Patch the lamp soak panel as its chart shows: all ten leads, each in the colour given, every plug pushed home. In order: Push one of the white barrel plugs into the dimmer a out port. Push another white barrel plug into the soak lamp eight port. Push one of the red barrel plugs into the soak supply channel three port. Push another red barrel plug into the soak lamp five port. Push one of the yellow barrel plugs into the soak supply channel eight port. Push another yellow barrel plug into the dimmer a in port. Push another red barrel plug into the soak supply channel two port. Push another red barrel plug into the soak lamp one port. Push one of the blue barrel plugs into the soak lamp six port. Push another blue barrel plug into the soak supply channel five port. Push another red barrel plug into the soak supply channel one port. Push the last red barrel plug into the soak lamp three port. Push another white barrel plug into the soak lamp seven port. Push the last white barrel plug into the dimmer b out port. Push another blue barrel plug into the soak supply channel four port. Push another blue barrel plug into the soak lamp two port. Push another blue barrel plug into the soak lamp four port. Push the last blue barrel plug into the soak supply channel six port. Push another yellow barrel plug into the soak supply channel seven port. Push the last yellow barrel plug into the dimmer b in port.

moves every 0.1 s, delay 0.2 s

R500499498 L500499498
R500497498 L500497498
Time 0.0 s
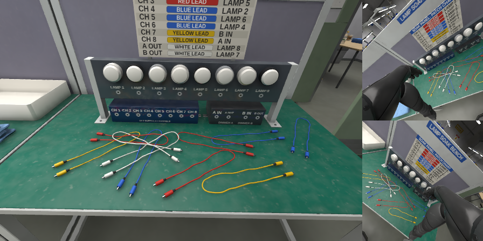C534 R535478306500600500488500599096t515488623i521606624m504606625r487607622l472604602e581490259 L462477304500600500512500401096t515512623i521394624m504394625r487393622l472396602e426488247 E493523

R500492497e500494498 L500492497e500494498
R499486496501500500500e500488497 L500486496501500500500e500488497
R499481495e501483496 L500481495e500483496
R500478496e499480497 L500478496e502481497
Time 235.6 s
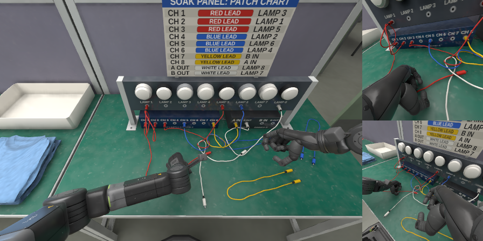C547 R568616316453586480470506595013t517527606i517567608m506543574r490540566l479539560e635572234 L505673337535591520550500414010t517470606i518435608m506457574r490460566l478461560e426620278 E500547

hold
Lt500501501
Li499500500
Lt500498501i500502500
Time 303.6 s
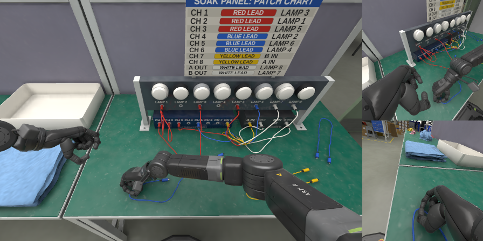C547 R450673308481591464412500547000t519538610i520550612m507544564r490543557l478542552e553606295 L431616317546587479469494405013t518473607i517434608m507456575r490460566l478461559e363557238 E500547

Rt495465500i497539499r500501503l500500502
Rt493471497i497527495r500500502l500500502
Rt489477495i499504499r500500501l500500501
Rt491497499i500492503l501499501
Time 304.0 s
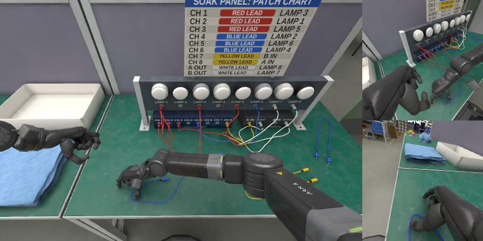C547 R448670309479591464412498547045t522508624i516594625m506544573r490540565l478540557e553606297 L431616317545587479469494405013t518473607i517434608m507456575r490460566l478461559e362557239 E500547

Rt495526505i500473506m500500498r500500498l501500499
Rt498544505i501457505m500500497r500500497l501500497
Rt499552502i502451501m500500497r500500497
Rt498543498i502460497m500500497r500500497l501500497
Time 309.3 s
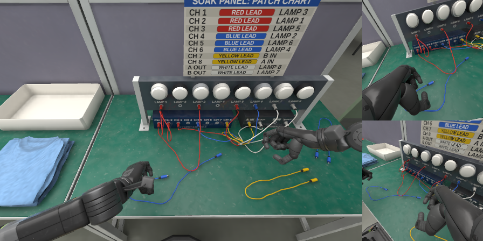C547 R569616317454586480469505595012t517528607i517567608m506543574r490540566l478539560e637556238 L475643307540591507518500402013t518473607i517434608m507456575r490460566l478461559e387611250 E500547

hold
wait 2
R498500501
hold
hold
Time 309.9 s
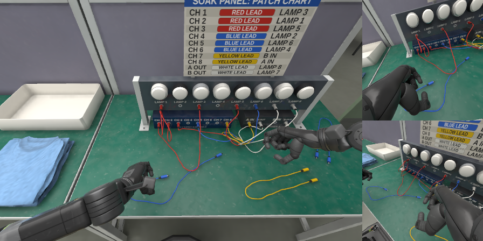C547 R569616317454587480470506595012t517528607i517567608m506543574r490540566l478539560e637556238 L475643307540591508518500402013t518473607i517434608m507456575r490460566l478461559e387611250 E500547

hold
B503499500
B512494501
L500500501 B526488503
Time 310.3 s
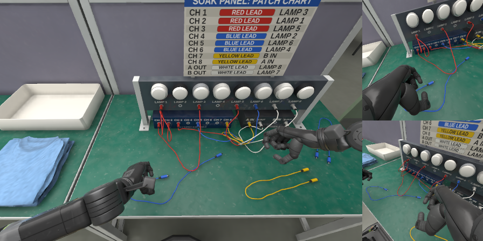C547 R569616317454587480470506595012t517528607i517567608m506543574r490540566l478539560e637556238 L475643307540591508518500402013t518473607i517434608m507456575r490460566l478461559e387611250 E500547

B535483504
B533484504
B520490502
hold
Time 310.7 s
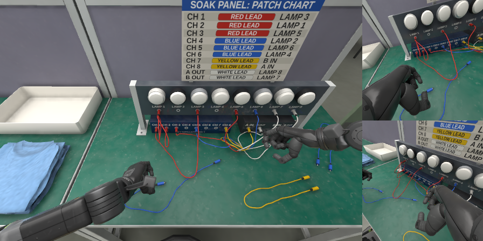C547 R569616318454587480470506595012t517528607i517567608m506543574r490540566l478539560e636557238 L476643308540591508518500402013t518473607i517434608m507456575r490460566l478461559e387612250 E500547

hold
hold
hold
hold
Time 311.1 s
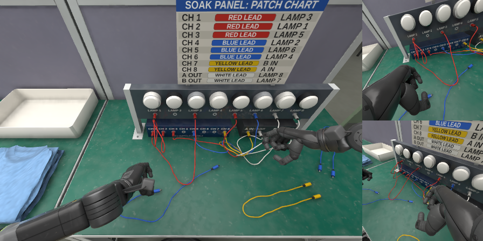C547 R568615316454587480469506595012t517528607i517567608m506543574r490540566l478539560e637556237 L475643306540591508518500402013t518473607i517434608m507456575r490460566l478461559e386611249 E500547

hold
hold
hold
hold
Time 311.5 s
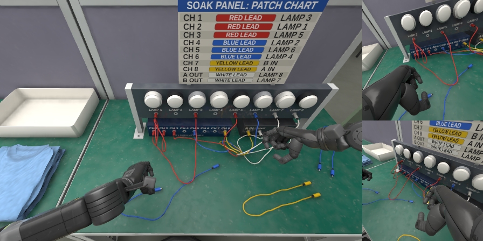C547 R569616317454586480470506595012t517528607i517567608m506543574r490540566l478539560e636556238 L475643307540591508518500402013t518473607i517434608m507456575r490460566l478461559e387611250 E500547

hold
L499508500
L498518501
L497528500
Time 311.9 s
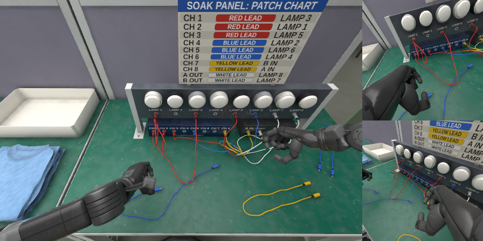C547 R569616317454587480470506595012t517528607i517567608m506543574r490540566l478539560e637556238 L475643307540591508518500402013t518473607i517434608m507456575r490460566l478461559e387611250 E500547

L497532500
L498533499
L498530500
L499524500e502503496
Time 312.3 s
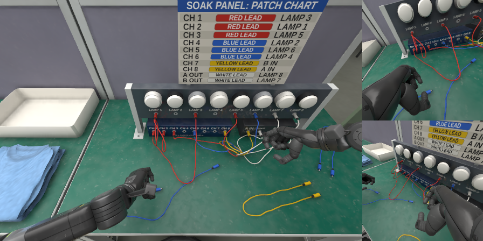C547 R569616317454586480470506595012t517528607i517567608m506543574r490540566l478539560e637556238 L475655307540591507518500402013t518473607i517434608m507456575r490460566l478461559e387613246 E500547

L499519501
L499510501
hold
L500500500
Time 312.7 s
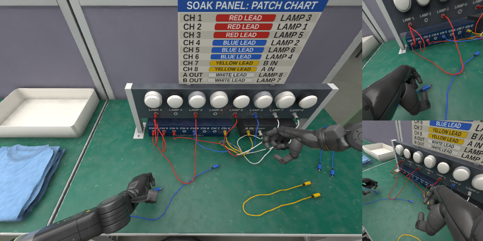C547 R569616317454587480470506595012t517528607i517567608m506543574r490540566l478539560e637556238 L474664307540591508518500402013t518473607i517434608m507456575r490460566l478461559e388614244 E500547

hold
L499501501
L498508505
L498517508500499500500
L498520508
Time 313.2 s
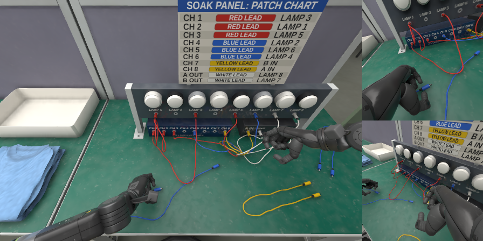C547 R569616317454587480470506595012t517528607i517567608m506543574r490540566l478539560e637556238 L474665307540591508518500402013t518473607i517434608m507456575r490460566l478461559e389615244 E500547

L498517505
L499513503
L499510501
L499505500
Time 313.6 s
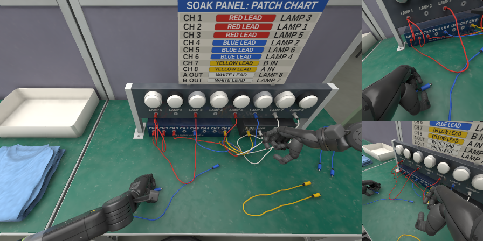C547 R569616317454587480470506595012t517528607i517567608m506543574r490540566l478539560e637556238 L474672310540591508519500402013t518473607i517434608m507456575r490460566l478461559e391616243 E500547

Lt499500500
hold
hold
Lt499495500i500505500
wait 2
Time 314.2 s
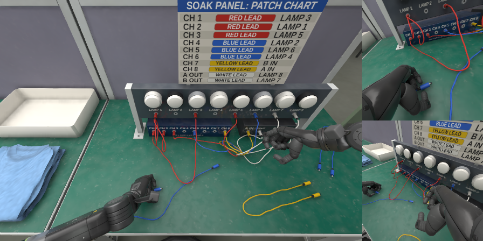C547 R569616317454587480470506595012t517528607i517567608m506543574r490540566l478539560e637556238 L474674310540591508519501402013t518473606i518434607m507456575r490460566l478461559e391617243 E500547

Li500504501
Li500504501
Lt499498501i500504501
Lt500497501i501505501
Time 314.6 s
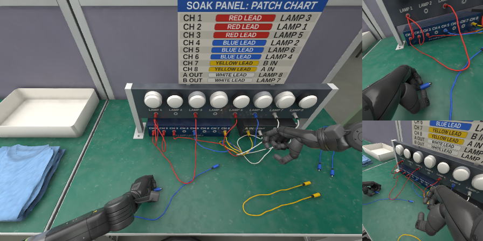C547 R569616317454587480470506595012t517528607i517567608m506543574r490540566l478539560e637556238 L474674310540591508519501402006t518468606i518439607m507456575r490460566l478461559e391617243 E500547

Lt500496500i501505500
Lt500497499i500503498m500500499r500500499
Lt501489494i502509493m500500497r500500497l501500498
Lt502483490i504516489
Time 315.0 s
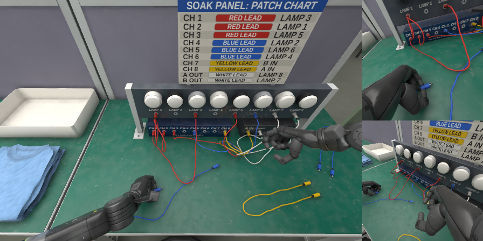C547 R569616317454587480470506595012t517528607i517567608m506543574r490540566l478539560e637556238 L474674310540591509519501402002t518467606i519443608m507456575r490460566l478461559e391617243 E500547

Lt502482490i504517489m500500497r500500497l501499497
L499499501t502481490i504518489m500500497r500500497
L499494501499499500500m500500497r500500497l500500498
L499486502498498499500t502481489m500500497r500500497l500500498
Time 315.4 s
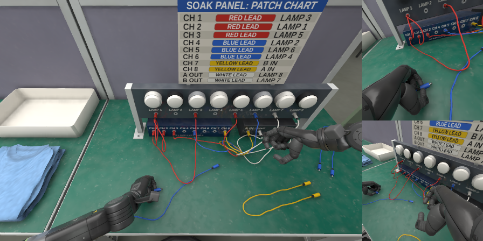C547 R569616317454586480470506595012t517528607i517567608m506543574r490540566l478539560e637556238 L474674310540591508519501402000t518465605i519444606m507456571r490460563l479460557e391617243 E500547

L501478503498497499500t501485492i503514491m500500497r500500497l500500498e498496509
L504470508495494499500t501490495i502511494m500500497l500499498
L508461514491488497500t501492496i502508495m500500497r500499497l500499498
L512457520487483495500t501491495i502509495m500500497l500499498
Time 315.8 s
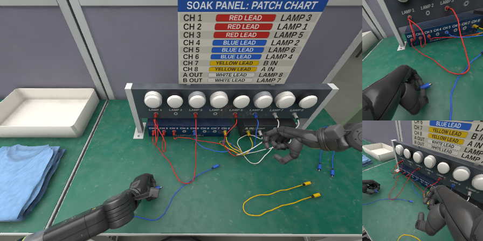C547 R569616317454587480470506595012t517528607i517567608m506543574r490540566l478539560e637556238 L474669311540591508522498402000t518465606i519444607m507456567r490460560l479460554e391616245 E500547

L515458523485480494500l500499498
L517465524484479493500t502488494i502511493m500499498r499499499
L517472525484478491500t502486493i502513492e541510535
L516480525485478490500t502484491i503514491r500498499
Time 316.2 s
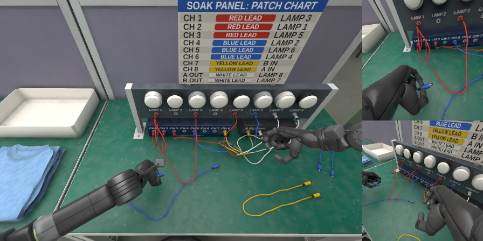C547 R569616317454587480470506595012t517528607i517567608m506543574r490540566l478539560e637556238 L479653317545589502541482411000t518465606i519444608m507456564r490459557l478459551e400620255 E500547

L516486525486478489500t502483489i503516489
L516492524487478488500t502485491i503514491
L516497524488478487500t502483490i503516489
L515502523490478487500t503481488i504518487
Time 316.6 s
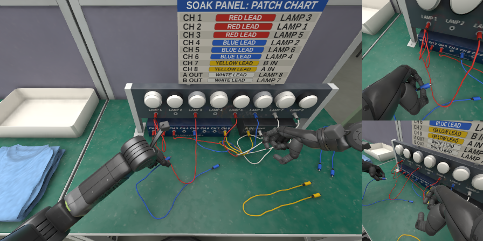C547 R569616317454586480470506595012t517528607i517567608m506543574r490540566l478539560e637556238 L486644327557582500561458433000t518465606i519444608m507455563r490457556l478458551e415624266 E500547

L516505524491478486500e522501509
L516509524492478484500i504518488e511496510
L516514524493477484500e504495509
L516519525495477483500e504497506
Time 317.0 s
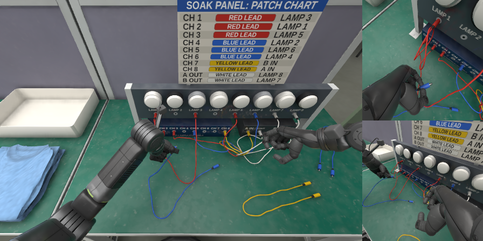C547 R569616317454586480470506595012t517528607i517567608m506543574r490540566l478539560e636556238 L494644337570571507568437462000t518464606i519444607m507455563r490457556l478458551e428625271 E500547

L516525526496477483500e510503500
L514529527498480484500e517506496
L512530528499484487500t502480488i504519487
L507527527500489491500
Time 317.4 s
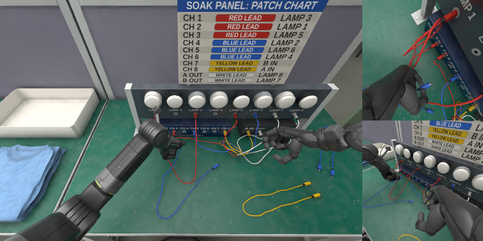C547 R569616317454587480470506595012t517528607i517567608m506543574r490540566l478539560e637556238 L501651349580554526558419489000t518464605i519444608m507455563r490457556l478458551e431624273 E500547

L503521523500493495500
L500514516
L499506507501499500500
Lt503482489i504518488
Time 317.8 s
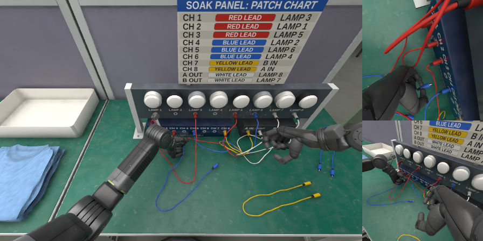C547 R568616317454586480470506595012t517528607i517567608m506543574r490540566l478539560e636556238 L505662360581543539547412500000t518464606i519444608m507455563r490457556l478458551e438625274 E500547

Lt502486493i503514492m500500499r499499499
Lt501491496i502510495m500499499l500499499
hold
L499499501
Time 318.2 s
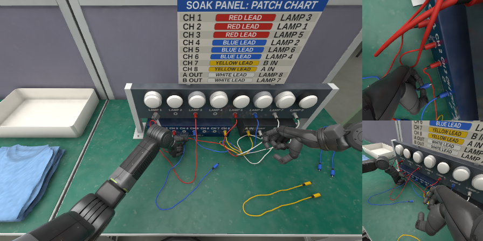C547 R568616317454586480470506595012t517528607i517567608m506543574r490540566l478539560e636556238 L505663362581543540547412500000t518464606i519444608m507455562r490457556l478458551e439625274 E500547

L499499507499500500500m500500501l501501501
L500498513
L500498516499500499500
L499499516
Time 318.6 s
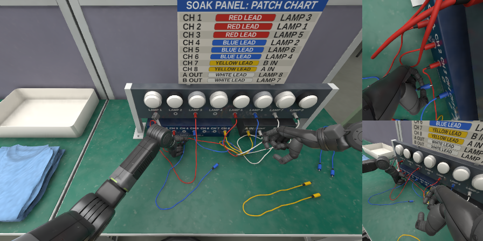C547 R568616317454586480470506595012t517528607i517567608m506543574r490540566l478539560e636556238 L505664363581543540547412500001t517465606i520444608m507454562r490456555l478457550e440624275 E500547

L499499513
L499499509
L499499506
L498498505
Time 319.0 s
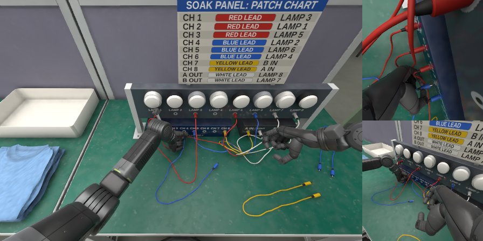C547 R568616317454586480470506595012t517528607i517567608m506543574r490540566l478539560e636556238 L505663369581543540547411501001t517465606i520444608m507454563r490456555l478458551e442621280 E500547

L498497504
L499496505501499500500t502488494i501512493m500501500r500501501
Lt502486492i501514491
Lt503484491i503516490
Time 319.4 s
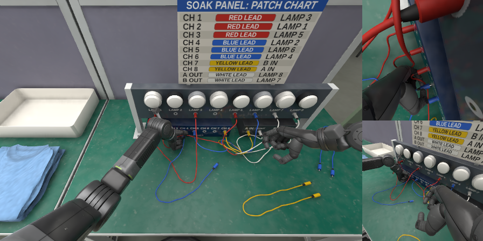C547 R568616317454586480470506595012t517528607i517567608m506543574r490540566l478539560e636556238 L505663371581543540547412501001t517465606i520444608m507454563r490456555l478458551e443620282 E500547

Lt503482490i503517489
Lt503480488i503519487
Li505519486
Li504520486
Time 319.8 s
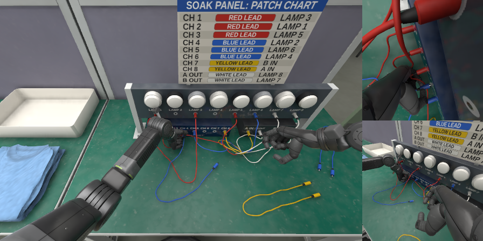C547 R568616317454586480470506595012t517528607i517567608m506543574r490540566l478539560e636556238 L505663372580543541547412502000t517464606i519444608m507455563r490457556l478458551e443620282 E500547

L500497503499500500500
L500496504498499500500
L500496506
L500497507
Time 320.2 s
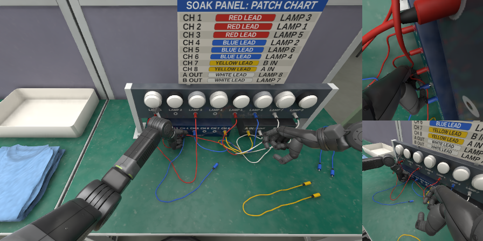C547 R569616317454587480470506595012t517528607i517567608m506543574r490540566l478539560e636556238 L505663372580544540547412502000t516464606i519444608m507455563r490457556l478458551e444619282 E500547

L500497509
L499496510
L499496511
L499495511
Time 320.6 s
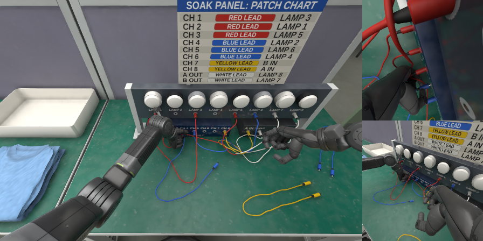C547 R568616317454587480470506595012t517528607i517567608m506543574r490540566l478539560e636556238 L505663373580545540547412504000t516464606i519444608m507455563r490457556l478458551e445618284 E500547

L500496510
hold
hold
hold
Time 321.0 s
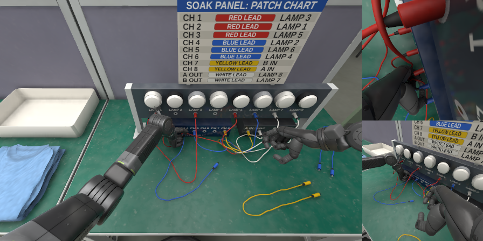C547 R569616317454587480470506595012t517528607i517567608m506543574r490540566l478539560e636556238 L505663374580545540547412505000t515464606i519444608m507455563r490457556l478458551e445618285 E500547

L499497503i504519487
L499499499t504487493i503513491m500500503r500501502l500501501
Lt503498499i501500497m500501506r501503504l501501503
L499499498t502507501i499491499m499501510r500502508l501502507
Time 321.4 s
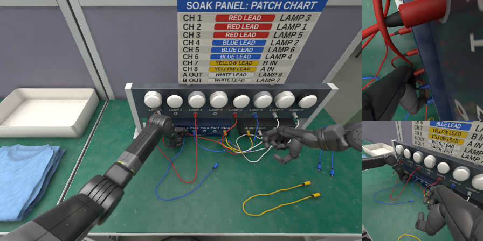C547 R569616317454587480470506595012t517528607i517567608m506543574r490540566l478539560e636556239 L505663374580545540547412504000t515464606i519444608m507455563r490457556l478458551e445618285 E500547

L499499488t501508501i499490500r500501507l500501504
L498498476t500510502i498491501m500500505e488511485
L498491463499500501500t500504500i499494501m500500502r500500502l500500502
L498481457499501504500i500499500
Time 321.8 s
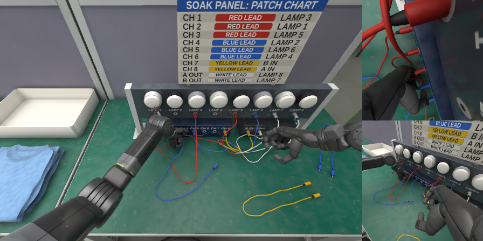C547 R568616317454586480470506595012t517528607i517567608m506543574r490540566l478539560e636556238 L505663372580544541547412504008t518469606i518436607m506457572r490460564l479460557e444619282 E500547

L493473459500506511500t500499499i500501500r500500501
L486468467501512517500i500502500l500500501
L481470476501516520500
L478476481502517522500e480488516
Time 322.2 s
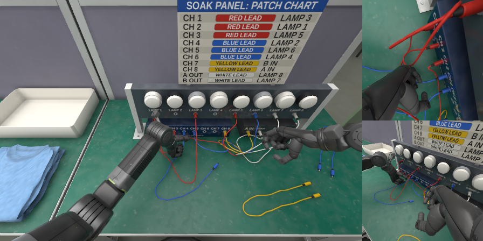C547 R568616317454586480470506595012t517528607i517567608m506543574r490540566l478539560e636556238 L504658358578548539551414504015t518473607i517432608m506457574r490460566l478461558e438625274 E500547

L477484484504518522500l501500501
L478489484506518522500
L479493483507518521500
L479495483508518520500
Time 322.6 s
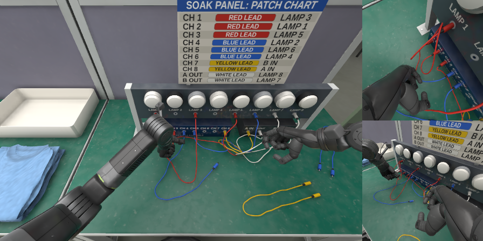C547 R568616317454586480470506595012t517528607i517567608m506543574r490540566l478539560e636556238 L495648347567571524574435485013t517473606i517433608m506457574r490460566l478461559e429621278 E500547

L478496484509519519500
L479495484511518518500
L479495483513518518500
L479494484513518516500e470488495
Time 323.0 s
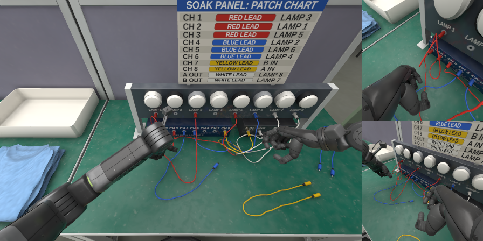C547 R569616317454586480470506595012t517528607i517567608m506543574r490540566l478539560e636556238 L486646340549585518582461459013t517473606i517433608m506457574r490460566l479461560e420618279 E500547

L480493485513517514500e469487494
L483493487512515512500e473488493
L490496491508509507500
hold
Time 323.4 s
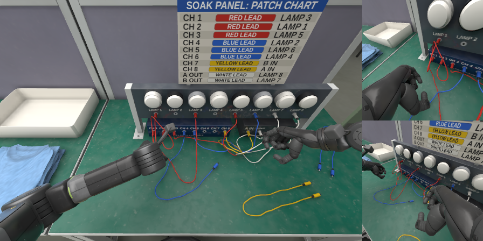C547 R569616317454586480470506595012t517528607i517567608m506543574r490540566l478539560e637556238 L477644334534591524574490434013t517473606i517433608m506457574r490460566l479461560e408613277 E500547

hold
hold
hold
L498499500
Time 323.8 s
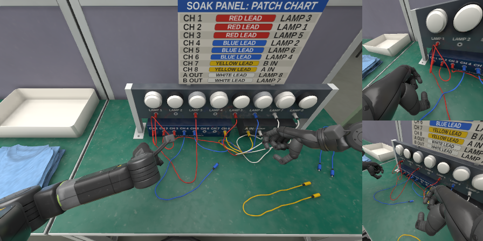C547 R569616317454586480470506595012t517528607i517567608m506543574r490540566l478539560e637556238 L475644331530591528569500428013t517473606i517433608m506457574r490460566l479461560e404612275 E500547

B500497500
B500490500
B501479499
L503499500 B501468499
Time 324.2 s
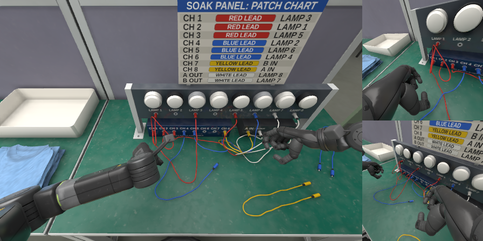C547 R569616317454587480470506595012t517528607i517567608m506543574r490540566l478539560e637556238 L475643332530591528569500428013t517473606i517433608m506457574r490460566l479461560e404612275 E500547

B501458499
L505499500500500501500 B500451499
B501444498
B501442498
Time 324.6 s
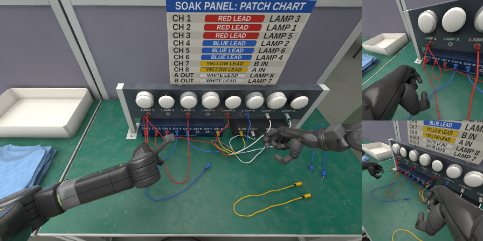C547 R570616317454587480470506595012t517528607i517567608m506543574r490540566l478539560e641556238 L476644332530591528569499428013t517473606i517433608m506457574r490460566l479461560e408612276 E500547

B501441499
B500442499
B501445499
B501451498
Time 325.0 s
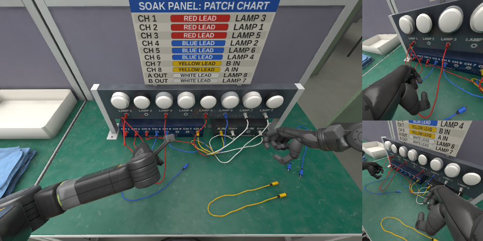C547 R569616317454586480470506595012t517528607i517567608m506543574r490540566l478539560e636556238 L475643331530591528569500428013t517473606i517433608m506457574r490460566l479461560e404612275 E500547

B501459499
B500469499
B500479500
B500490499
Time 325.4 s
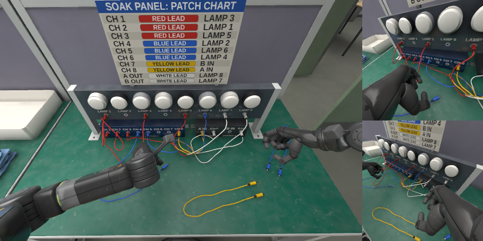C547 R568616317454586480470506595012t517528607i517567608m506543574r490540566l478539560e635556238 L474643331529591528569500428013t517473606i517433608m506457574r490460566l479461560e402612275 E500547

hold
hold
hold
hold
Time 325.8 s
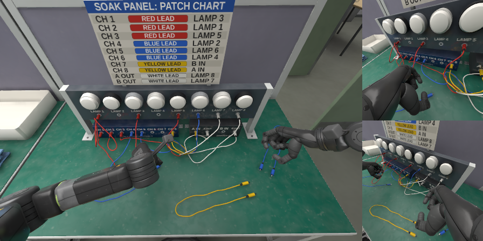C547 R568616317454586480470506595012t517528607i517567608m506543574r490540566l478539560e636556238 L474643332530591528569500428013t517473606i517433608m506457574r490460566l479461560e402612275 E500547

hold
hold
hold
hold
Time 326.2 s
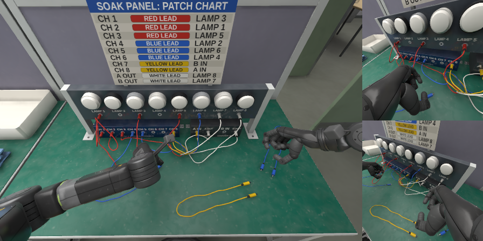C547 R569616317454586480470506595012t517528607i517567608m506543574r490540566l478539560e637556238 L475643331530591528569500428013t517473606i517433608m506457574r490460566l479461560e404612275 E500547

hold
hold
L500508500
L501518500
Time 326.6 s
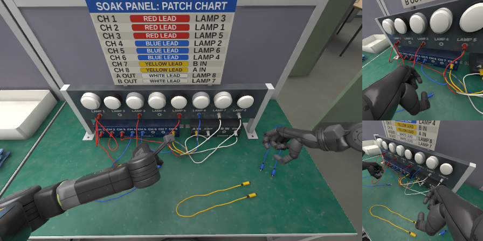C547 R569616317454587480470506595012t517528607i517567608m506543574r490540566l478539560e637556238 L475643332530591528569500428013t517473606i517433608m506457574r490460566l479461560e404612275 E500547

L501527501
L500532501
L499532500e503506494
L499531499e503505495
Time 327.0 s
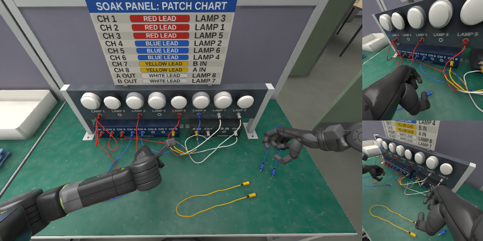C547 R569616317454586480470506595012t517528607i517567608m506543574r490540566l478539560e637556238 L475650332530591528569500428013t517473606i517433608m506457574r490460566l479461560e404614273 E500547

L499523500
L500519500500500500500
L500510500
hold
